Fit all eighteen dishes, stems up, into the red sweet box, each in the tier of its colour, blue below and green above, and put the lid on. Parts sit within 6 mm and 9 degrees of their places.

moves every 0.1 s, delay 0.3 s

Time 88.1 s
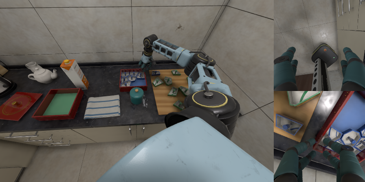C552 R520614407493599509417499445017t519483631i519517631m481517631r481483631e567561339 L383588215500600500514500599112t519566631i519434631m481434631r481566631e408556146 E460552

R518504505498500497500
hold
hold
hold
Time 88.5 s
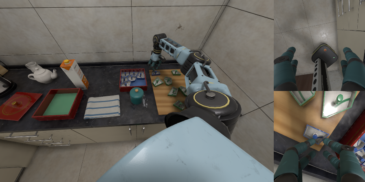C552 R537617412499600500417499445017t519483631i519517631m481517631r481483631e563561340 L383588215500600500514500599112t519566631i519434631m481434631r481566631e408556146 E460552

hold
R500507500t500497500i500503500m500503500r500498500
R500513500
R500518500m500502500r500498500
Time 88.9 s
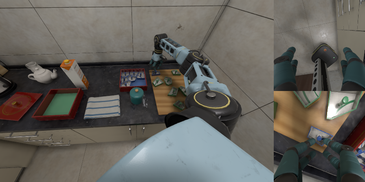C552 R538617412500600499417500445017t519483631i519517631m481517631r481483631e563561340 L383588215500600500514500599112t519566631i519434631m481434631r481566631e408556146 E460552

R500517500
R500511500
hold
R500501499
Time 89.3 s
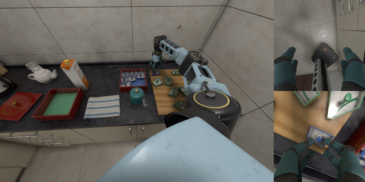C552 R537622413500600499417500445022t519480631i519519631m481519631r481481631e561562340 L383588215500600500514500599112t519566631i519434631m481434631r481566631e408556146 E460552

hold
hold
hold
Rt500504500i500495500m500495500r500505500
hold
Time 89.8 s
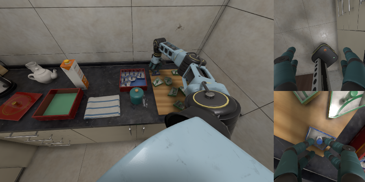C552 R537624413500600500417500445023t519480631i519519631m481519631r481481631e561563340 L383588215500600500514500599112t519566631i519434631m481434631r481566631e408556146 E460552

Rt500504500i500495500m500495500r500505500
Rt500504500i500496500m500496500r500504500
Rt500502500i500499500m500499500r500501500
Rt500502499i500494498m500495498r500506498
Rt500506498i500488496m500489496r500511496
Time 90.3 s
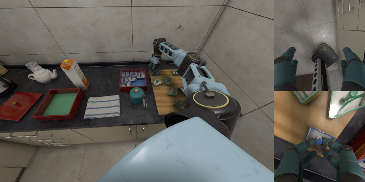C552 R537624413500600500417500445012t519486631i519514631m481514631r481486631e561563340 L383588215500600500514500599112t519566631i519434631m481434631r481566631e408556146 E460552

Rt500509496i500483493m500485493r500516493
R500492499t500509496i500485493r500512494
R500480499t500510496m500491496
R495464494r500509496
R487451484
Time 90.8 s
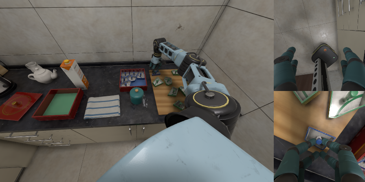C552 R537624413500600500417500445009t519487630i519511631m481506628r481494628e561563340 L383588215500600500514500599112t519566631i519434631m481434631r481566631e408556146 E460552

R476447471500501500500
R466450459500502500500
R460456452
R457459448499503500500
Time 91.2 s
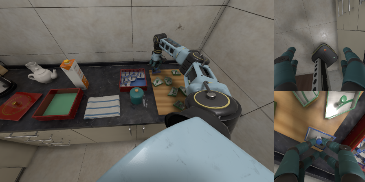C552 R535613410500600500417500445008t519487630i519511630m481506628r481494628e566559339 L383588215500600500514500599112t519566631i519434631m481434631r481566631e408556146 E460552

R456460448e504491499
R455461447499503500500e498491502
R457471449
R460489453499503501500
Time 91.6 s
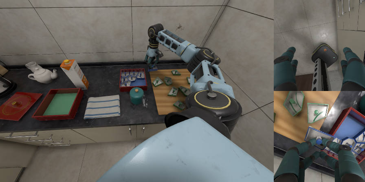C552 R522598395500600501415501447008t518487630i519511630m481506628r481495628e571556338 L383588215500600500514500599112t519566631i519434631m481434631r481566631e408556146 E460552

R469516462
R480543475499503501500
R490556487
R496553494
